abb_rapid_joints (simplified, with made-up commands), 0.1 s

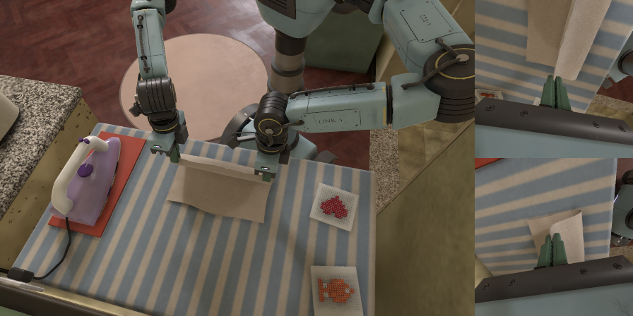R joints 90 -6 -107 50 97 -70 -65, 554 57 104, 12 7 -99, -86 -50 -13, 2. L joints 101 53 -117 112 81 -71 0, 432 272 103, 11 7 -99, -86 -50 -13, 2. Torso joints 303. Camera 712 481 775, -34 -38 -86, -69 72 -5
T_ROB_R: MoveAbsJ [89.7,-5.8,-106.7,49.9,97.4,-70.0,-64.7], v10, fine, tool0;
T_ROB_R: g_MoveTo 1.9;
T_ROB_L: MoveAbsJ [100.7,52.8,-116.7,111.9,81.5,-70.9,0.3], v10, fine, tool0;
T_ROB_L: g_MoveTo 1.9;
Set_torso [302.7];

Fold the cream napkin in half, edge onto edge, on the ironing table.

T_ROB_R: MoveAbsJ [84.3,-10.9,-106.9,38.0,95.3,-65.1,-70.3], v500, fine, tool0;
T_ROB_R: g_MoveTo 0.0;
T_ROB_L: MoveAbsJ [96.9,50.4,-118.3,104.1,80.5,-66.1,-3.8], v400, fine, tool0;
T_ROB_L: g_MoveTo 0.0;
